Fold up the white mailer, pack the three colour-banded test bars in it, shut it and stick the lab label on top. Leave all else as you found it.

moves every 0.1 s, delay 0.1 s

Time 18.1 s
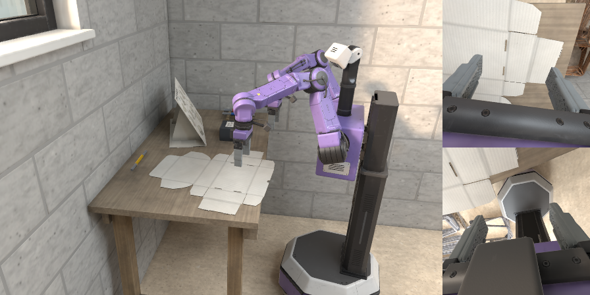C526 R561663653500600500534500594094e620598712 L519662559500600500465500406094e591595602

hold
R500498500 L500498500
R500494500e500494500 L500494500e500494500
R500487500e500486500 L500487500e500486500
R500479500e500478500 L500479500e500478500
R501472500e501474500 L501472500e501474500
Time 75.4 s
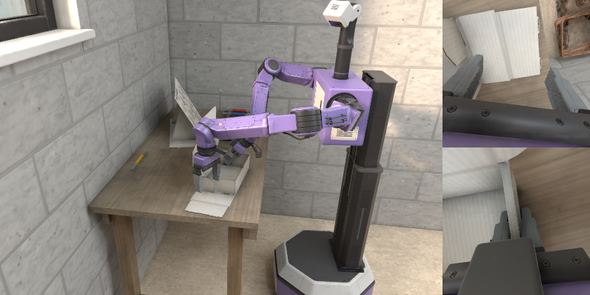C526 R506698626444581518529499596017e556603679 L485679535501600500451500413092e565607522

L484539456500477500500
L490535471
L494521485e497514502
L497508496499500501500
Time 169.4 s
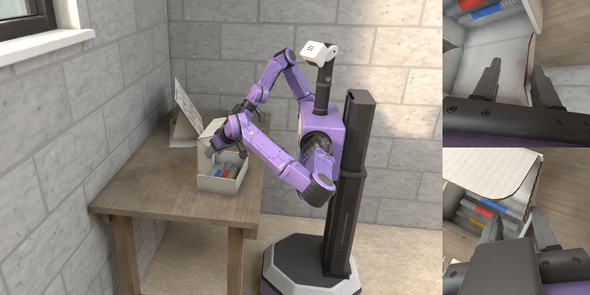C526 R506659621439574472457499590044e576598710 L491659569463574556417500445044e573654496

R502500509499463499500 L498500493500538499500
R504501523500463500500 L491500479500537501500
R501502538504466505500 L482501468500534507500
R496505547507468511500e505550553 L473504463500532514500
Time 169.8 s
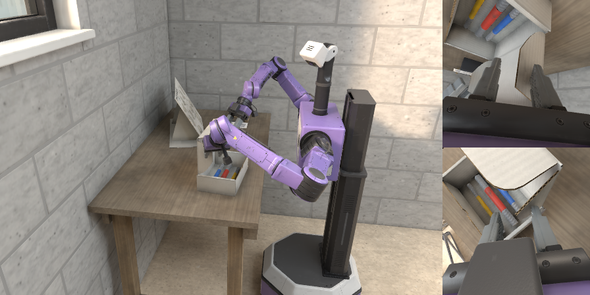C526 R506659627455574450424498565044e570614728 L489659564488574566401498484044e567650498

R489509548508471514500e507546543 L466508466500529517500
R482513543508474513500e504544534 L462512472500526516500
R472518532505478509500 L458518487500522511500e463490521
R465522519503482505500 L459522502500517506500e459493525
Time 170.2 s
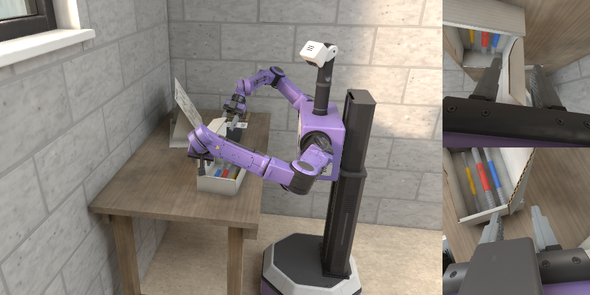C526 R502663641461573443409481538044e572629740 L477662555497573568403481516044e558646502

R470524497501488502500 L475524518500512502500
R481523479501492501500 L495523528500507501500
R495514470 L511515528
R503504471 L517505522
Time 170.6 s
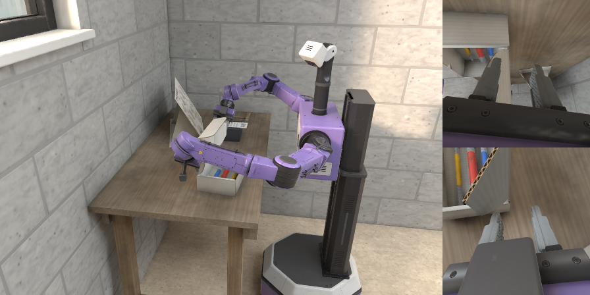C526 R493670638467573440406480527044e564634736 L472670562504573569406480527044e551646507

R505493475 L515493518
R502485478 L512485518
R499475480 L509476519
R499470481e493489484 L509470518
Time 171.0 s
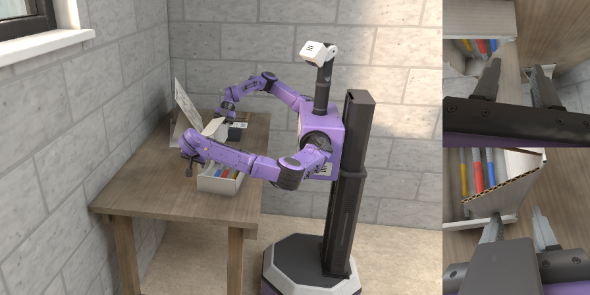C526 R494667630467573440406479526044e561630731 L476667568503573568406479526044e553645506

R505474484 L513474511
R512484488500500501500 L517484505500501501500
R519497490500500503500 L521497499501501503500
R523507491501500505500 L523507495502500505500
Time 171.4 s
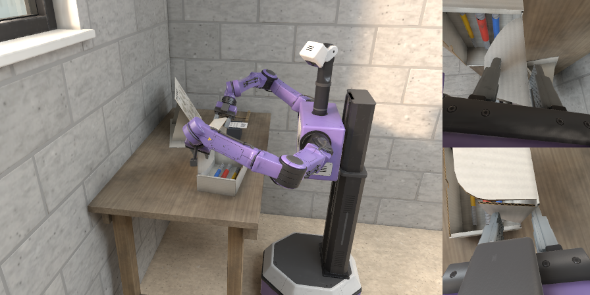C526 R497660626466573440406478526044e561626729 L481660571502573568406478527044e555645504

R525515492501500506500 L525515494502500506500
R525522493502499507500 L524520493502500506500
R522525494502498506500 L520524494502502506500
R518526496501494506500 L516525495502507506500
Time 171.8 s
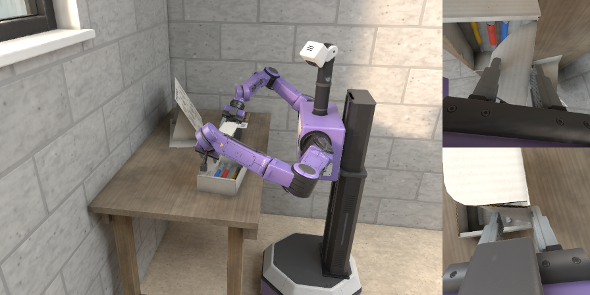C526 R504666623461571441408470526044e564624730 L489666568497571570408470527044e565651499

R513524498501479505500e493530513 L511523495503521505500
R509522502501464505500e486552515 L506520494503536504500
R504517504500465504500 L500515496502534503500
L498509498501522502500
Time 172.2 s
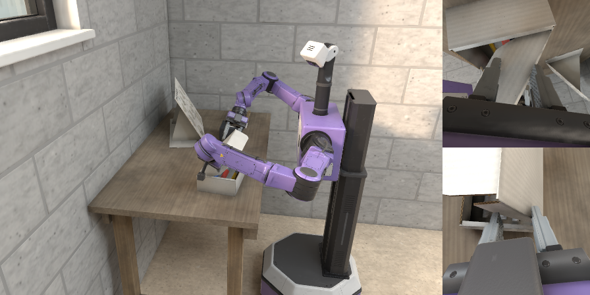C526 R508673624475570433407464497044e561636734 L492673566515570570422465552044e561650500

hold
R504501498500497500500
hold
hold
